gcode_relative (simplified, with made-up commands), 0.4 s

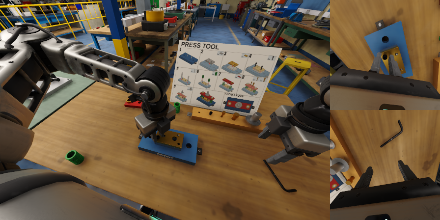R 360 -220 93, 0 0 -100, -100 -5 0, 72. L 302 116 68, 0 0 -100, 85 -53 0, 22. Base. Head 19 46. Camera 116 26 409, 66 22 -72, 32 -95 0

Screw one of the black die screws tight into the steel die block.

T2 G91 G1 X0.1 Y-0.3 Z0.7 A0.3 B0.2 C50.5 S21.6
